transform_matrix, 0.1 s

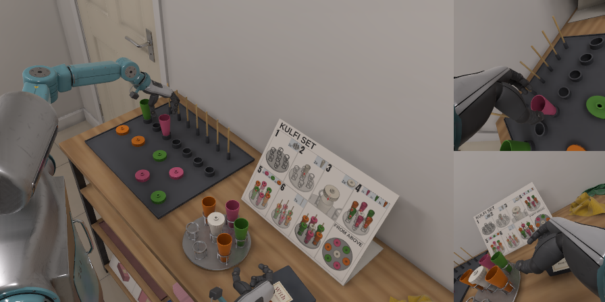R 517 -87 143, 10 93 -34, 99 -11 0, 29, tips 15 16 124, 15 77 125, 6 43 74. L 446 636 127, 0 0 -100, -100 -7 0, 54, tips 15 -12 124, 21 -82 125, 4 -82 125. Base. Camera 275 -646 1083, 23 71 -67, 95 -30 1
right matrix: 0.042 0.994 0.103 0.517 0.338 -0.111 0.934 -0.087 0.940 -0.004 -0.341 0.143; gripper: 0.029; thumb: 0.015 0.016 0.124; index: 0.015 0.077 0.125; middle: 0.006 0.043 0.074
left matrix: 0.069 -0.998 0.004 0.446 -0.998 -0.069 -0.002 0.636 0.003 -0.004 -1.000 0.127; gripper: 0.054; thumb: 0.015 -0.012 0.124; index: 0.021 -0.082 0.125; middle: 0.004 -0.082 0.125
base: 0.000 0.000 0.000

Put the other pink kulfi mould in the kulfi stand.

right thumb: 0.016 0.017 0.124; middle: 0.006 0.044 0.073
left matrix: 0.069 -0.998 0.004 0.445 -0.998 -0.069 -0.002 0.636 0.002 -0.004 -1.000 0.113; gripper: 0.048; thumb: 0.016 -0.017 0.124; index: 0.021 -0.079 0.125; middle: 0.004 -0.080 0.125
